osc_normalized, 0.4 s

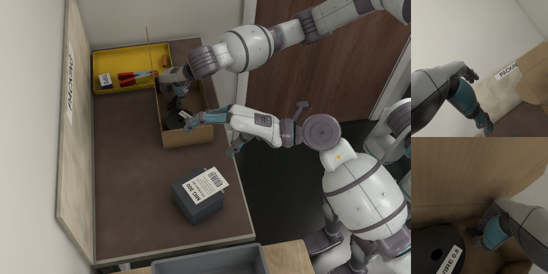R 533 -549 824, -1 0 -100, 50 -87 0, 8, tips 23 37 153, 24 75 155, 9 56 79. L 576 -149 1109, 62 -35 -71, -61 36 -71, 119, tips 22 14 152, 30 -130 154, 6 -130 154. Base. Camera 835 374 1888, -25 -55 -80, -91 42 0

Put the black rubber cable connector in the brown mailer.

[0.000, 0.003, 0.033, 0.000, 0.000, 0.000, 0.84, -0.014, -0.138, 0.042, -0.019, 0.129, 0.045, 0.000, 0.000, 0.000, 0.000, 0.000, 0.000, 0.000, 0.000, 0.000, -1.00, 0.000, 0.000, 0.000, 0.000, 0.000, 0.000, 0.000, 0.000, 0.000, 0.000, 0.000, 0.000]
